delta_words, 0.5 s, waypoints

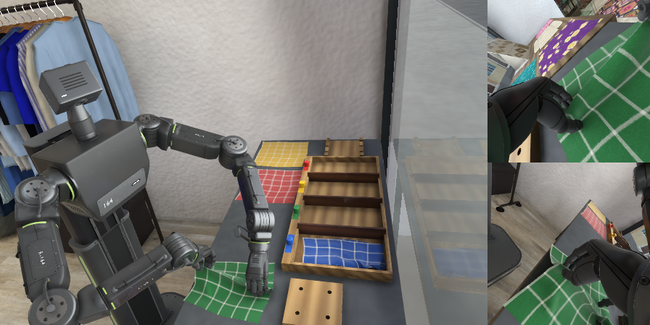R -251 777 746, 0 100 0, 26 0 97, 2, tips 13 39 102, 18 51 104, 3 55 105, -11 51 102, -23 52 92. L -89 831 700, -1 100 0, 27 0 96, 30, tips 13 -13 105, 18 -54 105, 4 -56 106, -11 -54 102, -23 -56 92. Base. Camera 844, -7 49 87, 99 15 0

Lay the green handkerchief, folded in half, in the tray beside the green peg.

R near 1 close 1t500501500i500499500m500500500r500500500l500500500 L left 1 down 3 near 1 tipaway 0 close 11t500498500i500510500m500509500r500510500l500510500
